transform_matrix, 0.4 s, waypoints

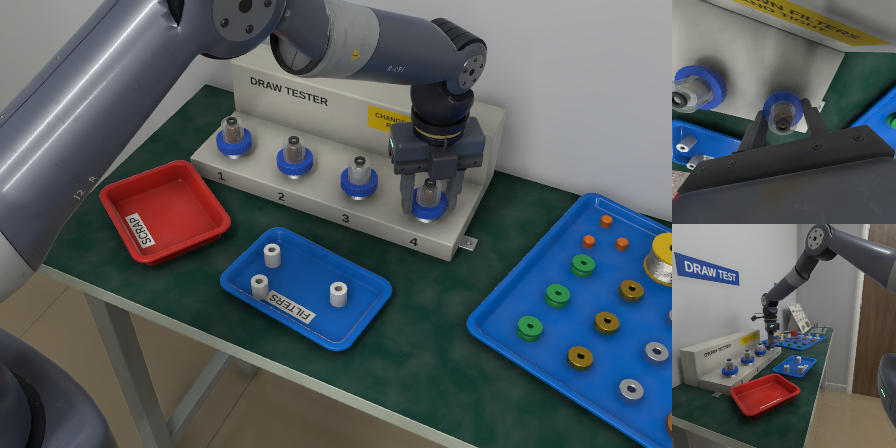R 639 -196 60, 1 0 -100, 64 -77 0, 49. Base. Camera -19 -460 722, 60 37 -71, 53 -85 0
matrix: 0.766 0.642 0.007 0.639 0.642 -0.766 0.002 -0.196 0.007 0.004 -1.000 0.060; gripper: 0.049
base: 0.000 0.000 0.000

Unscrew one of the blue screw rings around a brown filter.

matrix: -0.101 0.995 0.009 0.640 0.995 0.101 -0.002 -0.195 -0.003 0.009 -1.000 0.060; gripper: 0.043
